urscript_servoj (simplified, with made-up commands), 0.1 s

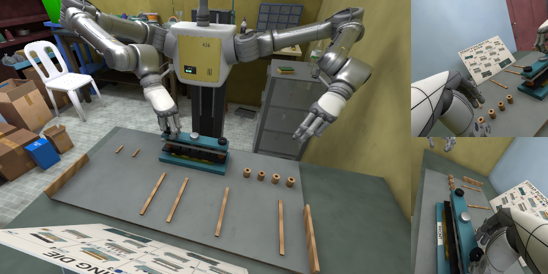R joints 105 44 -95 91 -82 41 -159, 614 52 128, 0 0 -100, 66 75 0, 41, tips 14 20 135, 25 77 136, 7 77 135, -11 43 71. L joints 83 113 -88 120 123 -25 -4, 549 460 152, 18 -33 -93, -93 26 -27, 37, tips 14 -24 134, 25 -77 135, 7 -77 135, -11 -43 71. Torso joints 619. Base. Camera 1085 298 517, -75 -20 -63, -27 96 2
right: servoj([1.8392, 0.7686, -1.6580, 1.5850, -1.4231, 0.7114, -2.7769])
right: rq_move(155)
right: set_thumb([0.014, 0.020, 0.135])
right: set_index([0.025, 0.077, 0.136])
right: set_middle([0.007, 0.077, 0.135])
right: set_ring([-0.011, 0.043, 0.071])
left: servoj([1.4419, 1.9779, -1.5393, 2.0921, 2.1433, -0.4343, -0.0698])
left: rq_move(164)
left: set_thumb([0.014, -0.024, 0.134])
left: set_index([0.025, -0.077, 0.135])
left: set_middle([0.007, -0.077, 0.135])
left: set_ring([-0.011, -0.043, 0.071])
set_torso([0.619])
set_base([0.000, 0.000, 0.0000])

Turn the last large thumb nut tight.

right: servoj([1.8508, 0.7384, -1.6582, 1.5767, -1.4329, 0.7141, -2.7450])
right: rq_move(192)
right: set_thumb([0.015, 0.026, 0.134])
left: servoj([1.4419, 1.9773, -1.5399, 2.0905, 2.1455, -0.4343, -0.0724])
left: set_index([0.026, -0.077, 0.135])
set_base([0.000, 0.000, 0.0006])
